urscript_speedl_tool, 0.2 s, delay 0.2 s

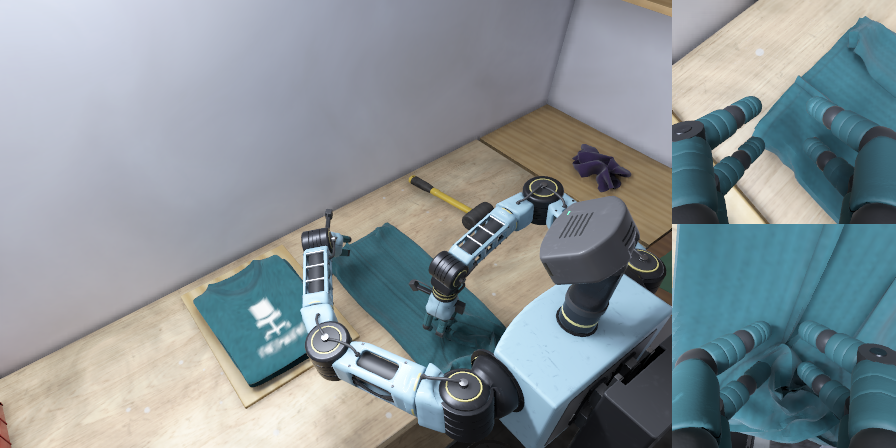R 212 1117 743, 0 100 1, 55 -1 84, 19, tips 18 -17 131, 19 19 131, -19 19 131, -19 -19 131. L -59 1066 987, 13 75 65, 98 0 -19, 32, tips 19 24 131, 19 -24 131, -19 -24 131, -19 24 131. Base. Camera 2049, -3 71 71, 100 5 0

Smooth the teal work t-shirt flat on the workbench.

speedl(in_tool([0.000, 0.000, 0.000, 0.00, 0.00, 0.00]), a=5) # right
rq_move(242) # right
set_thumb([0.000, 0.016, 0.000]) # right
set_index([0.000, -0.015, 0.000]) # right
set_middle([0.000, -0.016, 0.000]) # right
set_ring([0.000, 0.016, 0.000]) # right
speedl(in_tool([0.000, 0.000, 0.000, 0.00, 0.00, 0.00]), a=5) # left
rq_move(182) # left
set_thumb([0.000, 0.000, 0.000]) # left
set_index([0.000, 0.000, 0.000]) # left
set_middle([0.000, 0.000, 0.000]) # left
set_ring([0.000, 0.000, 0.000]) # left
set_base([0.000, 0.000, 0.00])
